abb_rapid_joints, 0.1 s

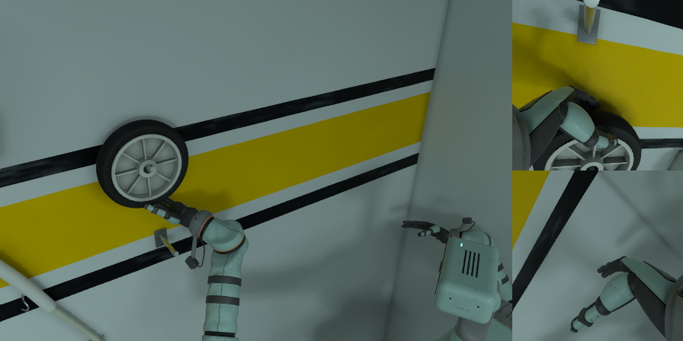R joints 3 46 37 124 -112 69 -111, 405 -354 1387, 42 90 9, 89 -39 -25, 81, tips 13 -10 103, 18 89 104, 3 90 105. L joints 85 78 -35 89 34 -74 -45, 522 486 1724, 30 79 53, -95 25 17, 55, tips 13 -6 105, 18 -73 106, 4 -73 105. Torso joints 442. Camera -312 751 2251, 73 -49 -47, -55 -83 0
T_ROB_R: MoveAbsJ [3.3,46.4,36.6,123.9,-111.8,68.9,-110.6], vmax, fine, tool0;
T_ROB_R: g_MoveTo 80.6;
T_ROB_R: Set_thumb [12.6,-10.3,103.3];
T_ROB_R: Set_index [17.8,89.0,104.3];
T_ROB_R: Set_middle [3.4,89.6,105.3];
T_ROB_L: MoveAbsJ [84.7,77.8,-35.0,88.5,33.7,-73.6,-45.4], vmax, fine, tool0;
T_ROB_L: g_MoveTo 55.2;
T_ROB_L: Set_thumb [12.8,-5.5,104.7];
T_ROB_L: Set_index [17.7,-73.1,105.6];
T_ROB_L: Set_middle [3.5,-73.4,105.3];
Set_torso [442.5];

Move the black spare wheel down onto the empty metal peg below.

T_ROB_R: MoveAbsJ [3.2,46.4,36.8,124.1,-111.7,69.0,-110.5], vmax, fine, tool0;
T_ROB_L: MoveAbsJ [85.5,77.5,-35.0,86.9,32.2,-73.2,-45.6], vmax, fine, tool0;
T_ROB_L: g_MoveTo 55.8;
T_ROB_L: Set_thumb [12.9,-5.7,104.7];
T_ROB_L: Set_index [17.7,-73.3,105.6];
T_ROB_L: Set_middle [3.5,-73.9,105.3];
